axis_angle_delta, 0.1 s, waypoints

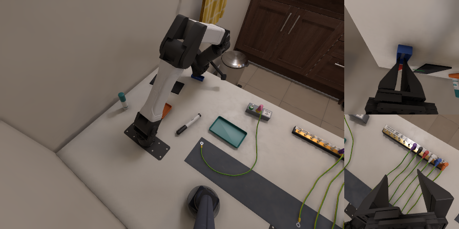R 353 -345 120, 38 39 -84, 70 -71 -1, 75. L 476 339 15, -5 58 -81, -100 -9 -1, 10. Camera -105 43 632, 43 33 -84, 61 -79 0

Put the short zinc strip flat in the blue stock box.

left position: 0.0 0.0 2.2; rotation: 0.04 0.71 -0.70 0.6; gripper: 1.1
